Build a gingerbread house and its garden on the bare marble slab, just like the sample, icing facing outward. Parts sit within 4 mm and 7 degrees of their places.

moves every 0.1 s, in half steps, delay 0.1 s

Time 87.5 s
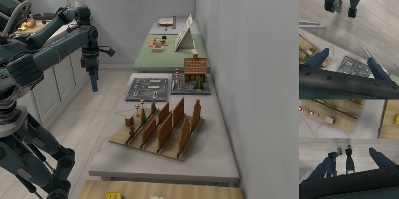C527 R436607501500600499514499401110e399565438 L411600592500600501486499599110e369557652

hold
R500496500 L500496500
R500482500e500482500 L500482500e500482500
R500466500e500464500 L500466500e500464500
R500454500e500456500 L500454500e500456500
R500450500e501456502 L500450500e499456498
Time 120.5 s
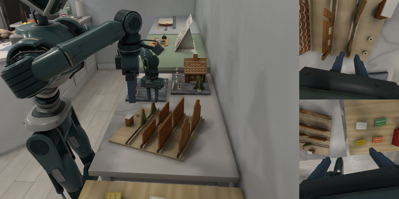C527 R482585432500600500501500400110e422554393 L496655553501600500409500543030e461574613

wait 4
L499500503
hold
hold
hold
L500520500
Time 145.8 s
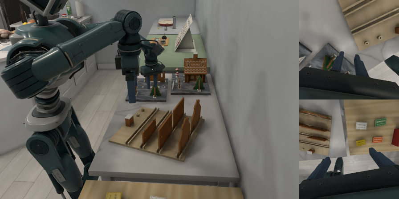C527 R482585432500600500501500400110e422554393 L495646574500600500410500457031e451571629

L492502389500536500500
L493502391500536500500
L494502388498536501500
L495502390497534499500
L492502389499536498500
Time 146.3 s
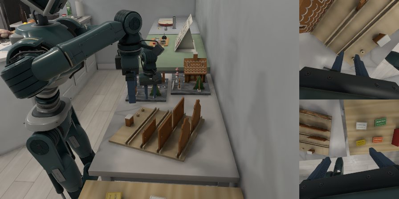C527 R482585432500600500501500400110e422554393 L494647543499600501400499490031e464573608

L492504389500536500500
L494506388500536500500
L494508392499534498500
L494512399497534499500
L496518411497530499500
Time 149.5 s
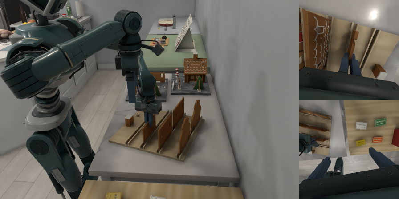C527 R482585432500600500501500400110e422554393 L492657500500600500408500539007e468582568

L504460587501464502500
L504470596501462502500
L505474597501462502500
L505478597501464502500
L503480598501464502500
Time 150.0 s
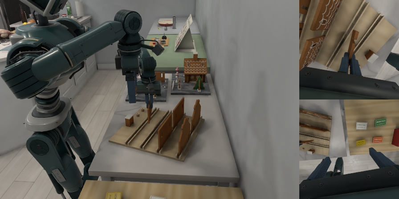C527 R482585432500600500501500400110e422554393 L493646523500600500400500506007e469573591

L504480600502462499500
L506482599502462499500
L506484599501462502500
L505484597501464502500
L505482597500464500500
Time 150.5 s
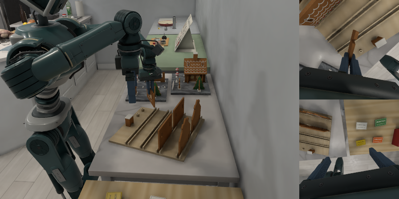C527 R482585432500600500501500400110e422554393 L494640550500600500405500470007e461569615

L506484599500464500500e454484564
L506484601501462502500
L504486600501462502500
L505486597502464499500
L506486601502462499500
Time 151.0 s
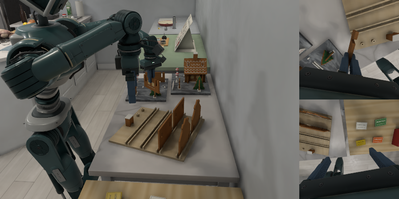C527 R482585432500600500501500400110e422554393 L495636577500600499421499439007e447566633

L506488599500462500500
L506490601500462500500
L506490599500464500500
L506490599502464499500e463492523
L506492601502464499500e466494520
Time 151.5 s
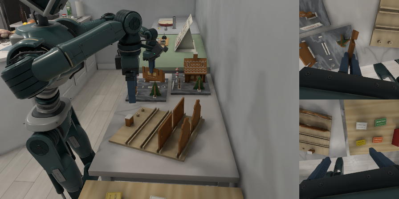C527 R482585432500600500501500400110e422554393 L497633605500600499448499415007e433567644

L506494599500464500500
L504502602500462500500
L504514594502464499500
L503546566502472499500
L503578535502482499500
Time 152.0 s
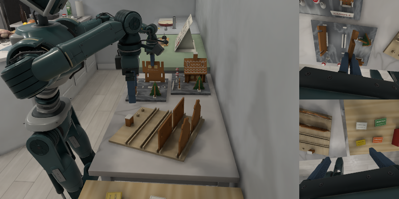C527 R482585432500600500501500400110e422554393 L498633632500600499480499402007e426567648

L503594514
L499592504500498500500
L497572499
L499550498
L502524499e509502495
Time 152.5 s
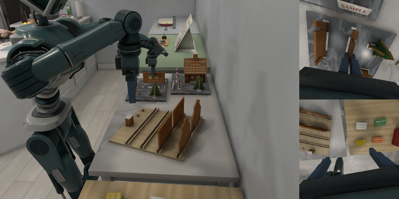C527 R482585432500600500501500400110e422554393 L498655637500600499489499401007e429574647

L500506500
hold
hold
L500508500
L499518498
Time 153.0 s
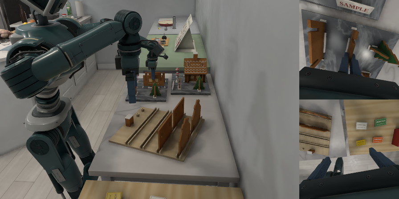C527 R482585432500600500501500400110e422554393 L498658637500600499489499401007e430575646

L499522498
L500518500
hold
hold
L500502500500500500514
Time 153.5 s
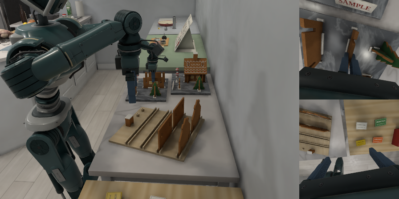C527 R482585432500600500501500400110e422554393 L498663637500600499489499401007e431576645

hold
hold
hold
L500496500
L500484500
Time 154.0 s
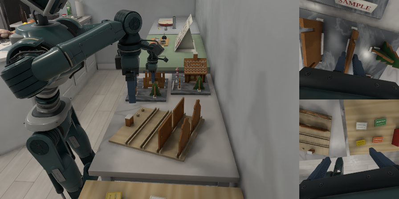C527 R482585432500600500501500400110e422554393 L498663637500600499489499401021e431577645

L500468500500498500500
L501452497501492502500
L506440492500486500500
L513440475500476500500
L520448458500468500510
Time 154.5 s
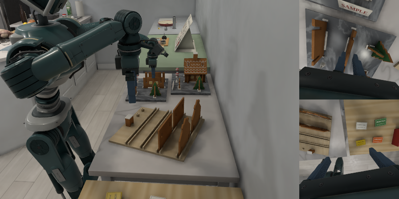C527 R482585432500600500501500400110e422554393 L499653636500600500495500400021e429573646

L526458445500466500500
L528466440500464500500
L527470436501464502500
Re500502500 L528472434501464502500e539484472
L528474434500464500500e540480470
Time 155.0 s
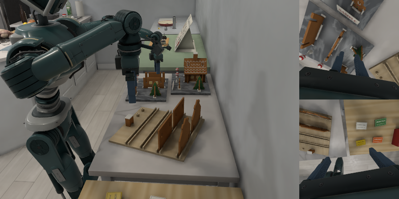C527 R482585432500600500501500400110e422554393 L505641621500600500527500404031e436570642

L529476436500464500500e535490472
L529478436500464500500e539492466
L528480434500464500500
L528480434500464500500
L530480433500464500500
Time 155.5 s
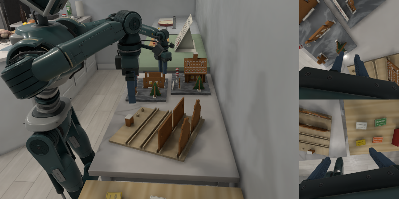C527 R482585432500600500501500400110e422554393 L513635603499600500558501419031e447566633

L528482434500464500500
L528482434500466500500
L530482433499464498500
L530484433499464498500
L528486434500464500500
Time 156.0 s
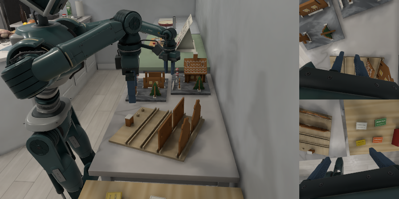C527 R482585432500600500501500400110e422554393 L521630585499600500582501443031e457564621

L528488432500464500500
L530488431500466500500
L530490431500466500500
L528498432500464500500
L527508436499466498500
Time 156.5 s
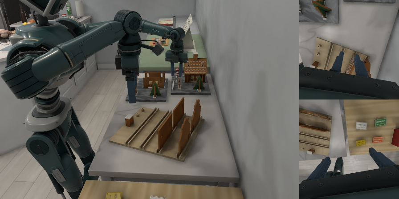C527 R482585432500600500501500400110e422554393 L529626566499600500597501474031e465564603

L519518456499474498500
L509522478500482500500
L504516492500490500500
hold
hold
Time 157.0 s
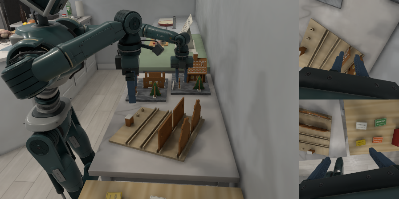C527 R482585432500600500501500400110e422554393 L534630556499600500600501496031e469567591

hold
L501500502 B500500499
B499498491
B498494477
B497490461
B497487448
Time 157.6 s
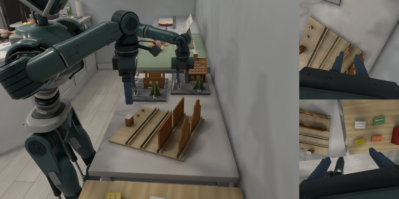C527 R478585428500600499498499400110e418554391 L534630551499600500600501493031e470567587

B496484438
B495483433
B495483434
B495484437
B496487447
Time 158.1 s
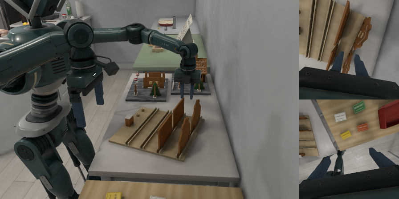C527 R451585399500600500475500403110e384554377 L534630505499600500595501470031e481567556

B497490458
B499494473
B500498489
hold
hold
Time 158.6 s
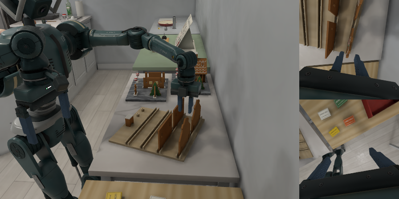C527 R433585386500600500462500408110e363554373 L529630479499600501590501457031e483567537

hold
hold
hold
hold
hold
L499520498
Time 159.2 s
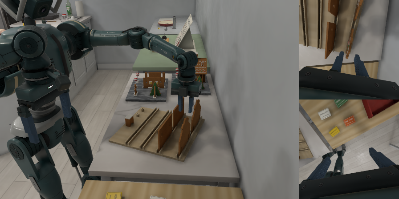C527 R433585386500600500462500407110e363554374 L529630480499600500590501457031e483567538

L499542498
L499554498
L501558497
L499554498
L500542500
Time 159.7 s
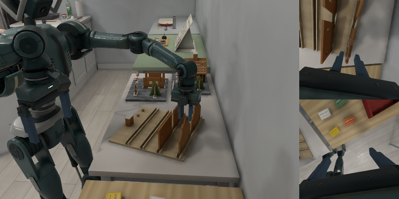C527 R433585386500600500462500407110e363554374 L530641479499600500590501457031e483573536

L500522500
L500508500
hold
L500500500500500500476
hold
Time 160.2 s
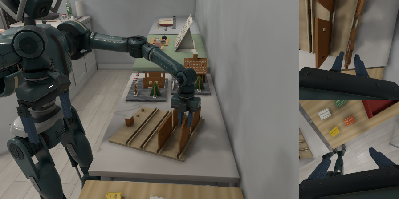C527 R433585386500600500462500407110e363554374 L529647479499600500590501457031e482576535

hold
hold
hold
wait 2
L500500500500500500497
hold
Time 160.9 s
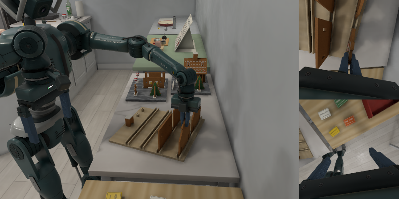C527 R433585386500600500462500407110e363554374 L529647479499600500590501457007e482576535

hold
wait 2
L500482500
L500460500
L500430500
L500406500
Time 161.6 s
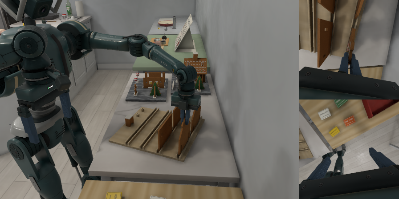C527 R433585386500600500462500407110e363554374 L529643479499600500590501457007e483574536

L500396506
L496402518498498501500
L487432551498496501500
L480460585500494500500
L477480602501494502500
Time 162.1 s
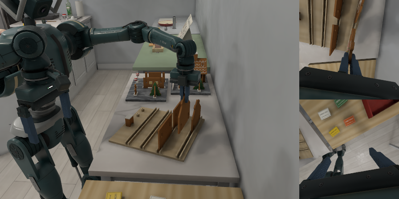C527 R433585386500600500462500407110e363554374 L528619484499600499591500458007e484561545

L475488608501494502500
L474492606501494502500
L474494606501494502500
L475496608501494502500
L475496608501494502500
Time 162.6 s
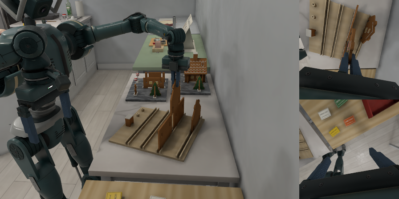C527 R433585386500600500462500407110e363554374 L521615513500600499593500464007e482558576

L474498606500494500500e457498592
L474498606500494500500e451500588
L475498603501496502500e447512583
L476498605501494502500
L475498608501494502500
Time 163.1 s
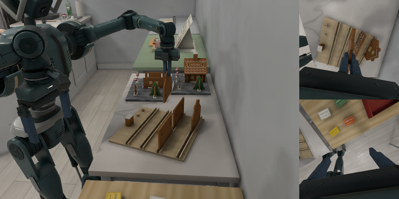C527 R433585386500600500462500407110e363554374 L514614542500600499595500469007e469559602

L474498606502494499500
L475498603502494499500
L475498603501494502500
L475498603501494502500
L476498605
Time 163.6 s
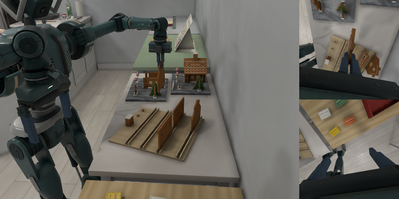C527 R433585386500600500462500407110e363554374 L507613571500600499597500475007e451566620

L474498606500496500500
L474500606500494500500
L474502606502494499500
L475502603502494499500e446530516
L476500605500494500500
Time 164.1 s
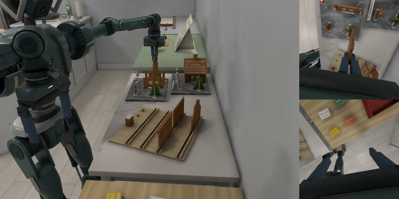C527 R433585386500600500462500407110e363554374 L500613600500600499598500479007e433573629

L475502603500494500500
L474504606503494501500
L474504606503494501500
L476508605500494500500
L477514601500494500500
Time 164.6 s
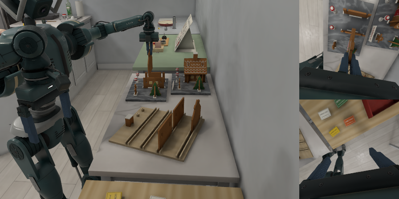C527 R433585386500600500462500407110e363554374 L493614629499600499599501485007e421578632

L478526587502494499500
L482538571
L490544541502498499500
L498540513
L502524499
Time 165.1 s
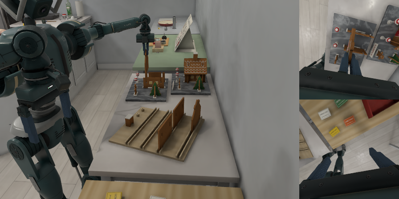C527 R433585386500600500462500407110e363554374 L488623650500600499599500489007e416579632

hold
hold
hold
L498514501
L498528501
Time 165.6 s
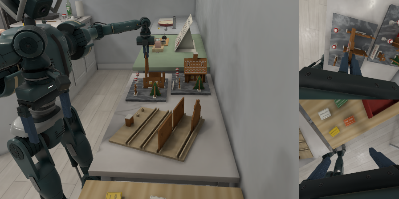C527 R433585386500600500462500407110e363554374 L488626650500600499599500489007e416579632

L498538501
L500540500
L500542500
L500542500e502506499
L500540500e504512499
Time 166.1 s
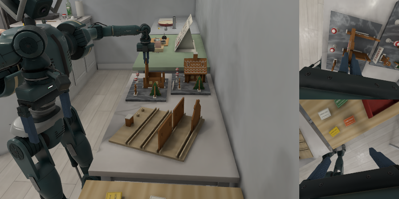C527 R433585386500600500462500407110e363554374 L488637650500600499599500489007e415579632

L501538502e499506498
L501534502
L500528500
L499514498
hold
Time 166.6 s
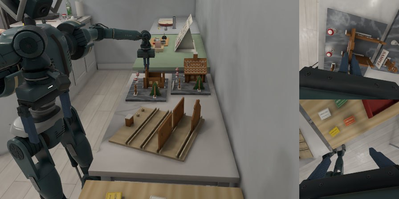C527 R433585386500600500462500407110e363554374 L488646650500600499599500489007e417580632

hold
L500502500500500500513
hold
hold
hold
